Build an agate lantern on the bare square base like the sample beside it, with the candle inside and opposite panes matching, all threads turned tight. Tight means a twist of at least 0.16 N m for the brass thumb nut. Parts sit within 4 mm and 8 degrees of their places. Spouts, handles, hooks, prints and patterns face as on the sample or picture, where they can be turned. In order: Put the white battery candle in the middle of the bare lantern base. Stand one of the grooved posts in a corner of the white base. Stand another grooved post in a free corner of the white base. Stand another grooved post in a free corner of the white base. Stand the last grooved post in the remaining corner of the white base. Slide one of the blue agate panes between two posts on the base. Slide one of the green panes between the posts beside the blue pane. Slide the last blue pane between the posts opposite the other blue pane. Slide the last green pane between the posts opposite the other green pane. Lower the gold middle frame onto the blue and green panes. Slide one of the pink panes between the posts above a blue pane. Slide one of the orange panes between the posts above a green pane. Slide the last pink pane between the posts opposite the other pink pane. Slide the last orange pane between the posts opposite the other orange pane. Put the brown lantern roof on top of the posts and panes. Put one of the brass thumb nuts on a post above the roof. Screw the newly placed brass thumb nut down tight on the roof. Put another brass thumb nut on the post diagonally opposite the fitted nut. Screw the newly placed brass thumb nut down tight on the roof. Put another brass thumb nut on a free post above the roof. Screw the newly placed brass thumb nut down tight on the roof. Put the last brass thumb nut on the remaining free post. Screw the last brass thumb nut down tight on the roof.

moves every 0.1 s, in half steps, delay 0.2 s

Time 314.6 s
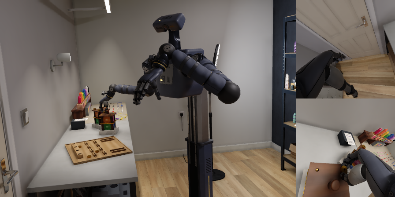C509 R400610816499600501418498557016t513532624i524563626m506563625r490542556l478542551e495566772 L497546539500600500584500555096t515512623i521394624m504394625r487393622l472396602e582543535

R502502500500504500500
R502502498498524498500
R502502498498546498500
R502502500500556500500
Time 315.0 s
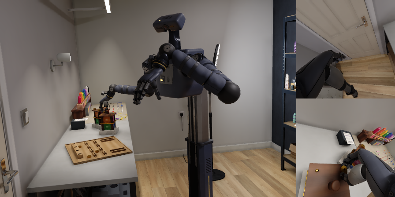C509 R400610816499600501422499563016t514532624i524563626m506563625r489543556l478542551e494567771 L497546539500600500584500555096t515512623i521394624m504394625r487393622l472396602e582543535

R502502500500554500500
R502502500500534498500t507522492
R502502500500514498500
hold
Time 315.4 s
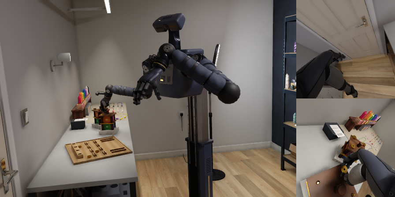C509 R399610815499600501448499586016t513532624i524563626m507563625r489543556l478542551e489570768 L497546539500600500584500555096t515512623i521394624m504394625r487393622l472396602e582543535

hold
R504502501500524500500
R504502501500550500500t509522492
R502504500500558498500
